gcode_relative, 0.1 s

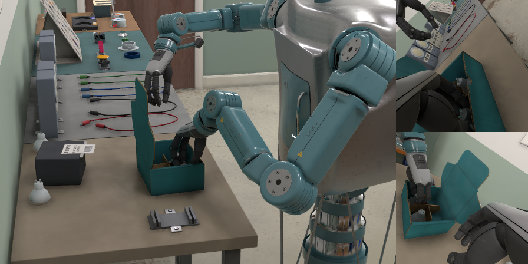R 427 -271 151, -4 16 -99, 70 71 9, 22, tips 15 28 124, 21 65 125, 4 66 125. L 403 -48 49, 21 4 -98, -40 91 -5, 23, tips 15 -27 124, 21 -66 125, 4 -65 125. Base. Camera 686 1420 724, -20 -91 -36, -98 21 0

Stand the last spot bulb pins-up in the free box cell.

T1 G91 G1 X0.0 Y0.0 Z0.0 A0.0 B0.0 C0.0 S22.9
T2 G91 G1 X0.0 Y0.1 Z4.2 A0.0 B0.0 C0.0 S23.7
